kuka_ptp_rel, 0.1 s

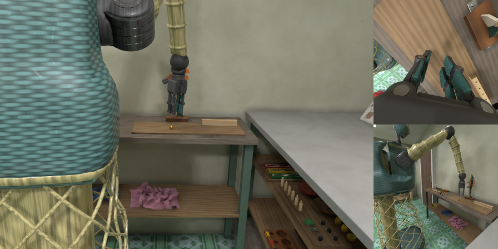R joints 128 10 -11 109 23 -16 -74, 684 -370 103, 7 6 -100, 61 -79 0, 32. Torso joints 721. Base. Camera -826 -316 463, 96 -7 -28, -6 -100 3

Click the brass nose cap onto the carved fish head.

PTP_REL {A1 -1.54, A2 -1.44, A3 -0.23, A4 -0.31, A5 1.35, A6 -0.34, A7 2.61}
